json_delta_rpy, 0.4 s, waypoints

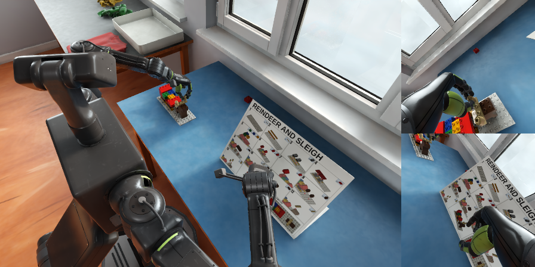R 381 -243 145, 1 -1 -100, 82 57 0, 22, tips 15 21 124, 15 72 125, 6 43 74, -10 40 66, -21 39 60. L 462 312 118, 3 -2 -100, -100 1 -3, 7, tips 15 -36 124, 24 -58 125, 7 -58 125, -10 -43 56, -22 -42 51. Base. Camera 32 -482 875, 36 55 -75, 82 -57 -2

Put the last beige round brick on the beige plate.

{"right": {"rotation": {"roll": 0.1, "pitch": 0.0, "yaw": 0.0}, "thumb": {"thumb_x": 0.1, "thumb_y": 0.7, "thumb_z": 0.0}, "index": {"index_x": -0.1, "index_y": -0.7, "index_z": -0.1}, "middle": {"middle_x": -0.8, "middle_y": 0.1, "middle_z": -0.1}, "ring": {"ring_x": -0.1, "ring_y": 0.0, "ring_z": -0.2}, "little": {"little_x": 0.6, "little_y": 0.1, "little_z": -0.6}}, "left": {"position": {"x": -0.7, "y": -0.5, "z": -3.0}, "rotation": {"roll": 1.2, "pitch": -0.8, "yaw": 0.0}, "grip": 0.00, "thumb": {"thumb_x": 1.8, "thumb_y": -16.3, "thumb_z": -6.0}, "index": {"index_x": -1.9, "index_y": 9.0, "index_z": -3.4}, "middle": {"middle_x": -0.5, "middle_y": 7.9, "middle_z": -3.6}, "ring": {"ring_x": -0.1, "ring_y": -0.2, "ring_z": -0.1}, "little": {"little_x": 0.3, "little_y": 0.0, "little_z": 0.0}}, "base": {"forward": 0.1, "left": 0.0, "turn_left": 0.0}}
